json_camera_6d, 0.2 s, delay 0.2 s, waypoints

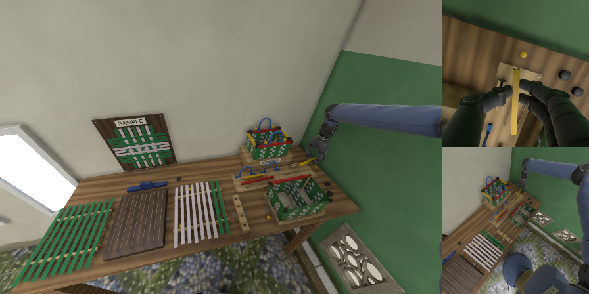R 616 84 1004, 1 76 65, 43 58 -69, 7, tips 0 -15 176, 15 14 178, -15 15 177. Base. Camera 823, -1 -76 -65
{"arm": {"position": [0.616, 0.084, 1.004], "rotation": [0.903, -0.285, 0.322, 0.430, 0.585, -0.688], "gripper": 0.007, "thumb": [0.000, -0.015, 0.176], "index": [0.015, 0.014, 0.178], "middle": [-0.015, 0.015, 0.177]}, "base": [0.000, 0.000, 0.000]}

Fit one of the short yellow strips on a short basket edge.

{"arm": {"position": [0.604, 0.064, 0.948], "rotation": [0.740, -0.436, 0.512, 0.672, 0.470, -0.572], "gripper": 0.000, "thumb": [0.000, 0.002, 0.168], "index": [0.015, 0.000, 0.172], "middle": [-0.015, 0.000, 0.172]}, "base": [0.000, 0.001, 0.000]}
